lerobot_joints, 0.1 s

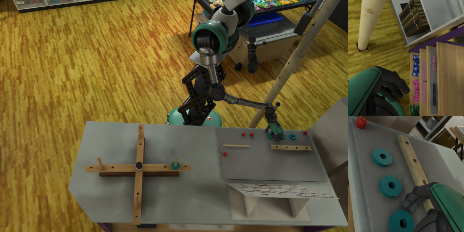R joints 28 17 -32 70 5 -58 40, 579 -187 864, 0 -1 -100, 98 -19 0, 60, tips 15 9 124, 23 84 125, 6 84 125, -10 40 66, -21 39 60. L joints -53 25 21 132 65 -56 61, 238 218 946, 12 -90 -41, -59 -40 70, 52, tips 15 -13 124, 21 -80 125, 4 -81 125, -12 -80 121, -27 -83 110. Torso joints 411. Base. Camera 387 -1239 2077, -27 53 -80, 83 55 8
{"right_j1.pos": 28.3, "right_j2.pos": 17.0, "right_j3.pos": -31.7, "right_j4.pos": 70.3, "right_j5.pos": 4.9, "right_j6.pos": -57.9, "right_j7.pos": 39.8, "right_grip.pos": 62, "right_thumb_x.pos": 15.0, "right_thumb_y.pos": 9.1, "right_thumb_z.pos": 124.4, "right_index_x.pos": 23.5, "right_index_y.pos": 84.0, "right_index_z.pos": 125.1, "right_middle_x.pos": 6.0, "right_middle_y.pos": 84.2, "right_middle_z.pos": 125.2, "right_ring_x.pos": -10.1, "right_ring_y.pos": 40.1, "right_ring_z.pos": 65.8, "right_little_x.pos": -21.1, "right_little_y.pos": 38.9, "right_little_z.pos": 59.9, "left_j1.pos": -53.0, "left_j2.pos": 24.8, "left_j3.pos": 20.6, "left_j4.pos": 132.1, "left_j5.pos": 65.3, "left_j6.pos": -55.6, "left_j7.pos": 61.4, "left_grip.pos": 55, "left_thumb_x.pos": 15.3, "left_thumb_y.pos": -13.3, "left_thumb_z.pos": 124.1, "left_index_x.pos": 20.7, "left_index_y.pos": -80.5, "left_index_z.pos": 125.0, "left_middle_x.pos": 3.7, "left_middle_y.pos": -80.9, "left_middle_z.pos": 125.0, "left_ring_x.pos": -12.3, "left_ring_y.pos": -80.4, "left_ring_z.pos": 121.3, "left_little_x.pos": -27.2, "left_little_y.pos": -83.1, "left_little_z.pos": 109.7, "t1.pos": 411.2, "forward.pos": 0.0, "left.pos": 0.0, "turn_left.pos": 0.0}

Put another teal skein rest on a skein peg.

{"right_j1.pos": 28.3, "right_j2.pos": 17.0, "right_j3.pos": -31.7, "right_j4.pos": 70.3, "right_j5.pos": 4.9, "right_j6.pos": -57.8, "right_j7.pos": 39.8, "right_grip.pos": 63, "right_thumb_x.pos": 15.2, "right_thumb_y.pos": 8.3, "right_thumb_z.pos": 124.4, "right_index_x.pos": 23.7, "right_index_y.pos": 84.7, "right_index_z.pos": 125.1, "right_middle_x.pos": 6.9, "right_middle_y.pos": 85.0, "right_middle_z.pos": 125.1, "right_ring_x.pos": -10.2, "right_ring_y.pos": 40.9, "right_ring_z.pos": 65.0, "right_little_x.pos": -20.8, "right_little_y.pos": 38.8, "right_little_z.pos": 60.0, "left_j1.pos": -53.0, "left_j2.pos": 24.8, "left_j3.pos": 20.6, "left_j4.pos": 132.1, "left_j5.pos": 65.3, "left_j6.pos": -55.6, "left_j7.pos": 61.4, "left_grip.pos": 55, "left_thumb_x.pos": 15.0, "left_thumb_y.pos": -12.7, "left_thumb_z.pos": 124.1, "left_index_x.pos": 20.7, "left_index_y.pos": -80.3, "left_index_z.pos": 125.0, "left_middle_x.pos": 3.7, "left_middle_y.pos": -81.5, "left_middle_z.pos": 125.0, "left_ring_x.pos": -12.2, "left_ring_y.pos": -80.3, "left_ring_z.pos": 121.5, "left_little_x.pos": -27.5, "left_little_y.pos": -82.5, "left_little_z.pos": 109.5, "t1.pos": 411.2, "forward.pos": 0.0, "left.pos": 0.0, "turn_left.pos": 0.0}
